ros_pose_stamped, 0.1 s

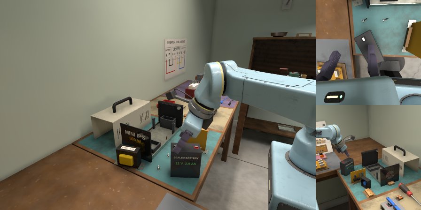R 441 270 939, 43 8 -90, 20 -98 1, 65. Camera 276 684 1209, 48 -79 -37, -86 -52 -1
pose: {position: {x: 0.4413, y: 0.2704, z: 0.9390}, orientation: {x: -0.970, y: -0.100, z: -0.222, w: 0.018}}
gripper: {position: 0.0652}

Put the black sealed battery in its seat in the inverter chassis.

pose: {position: {x: 0.4445, y: 0.2560, z: 0.9486}, orientation: {x: -0.973, y: -0.174, z: -0.152, w: 0.023}}
